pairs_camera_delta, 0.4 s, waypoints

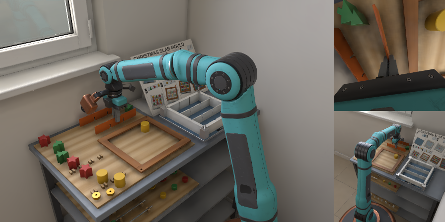R -225 35 1332, -1 86 51, 72 36 -60, 3. Camera 753, 1 -86 -51

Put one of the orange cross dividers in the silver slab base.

position x=+71 y=-52 z=-19 rotation rx=-0.2 ry=+13.5 rz=+8.0 grip=-3
